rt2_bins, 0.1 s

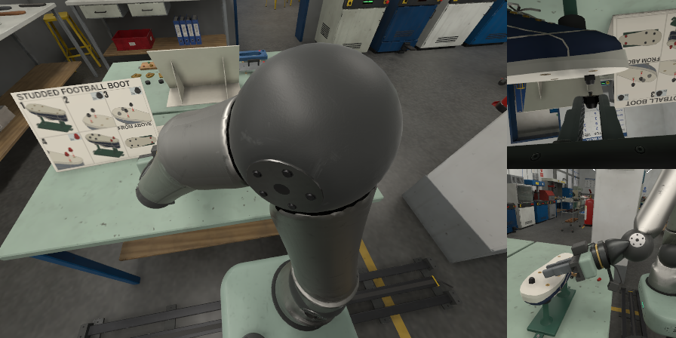R 448 332 206, 91 14 -38, -14 99 3, 17. Camera 7 139 632, 60 -10 -79, -16 -99 0

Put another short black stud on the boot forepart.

0 128 128 128 127 126 129 254
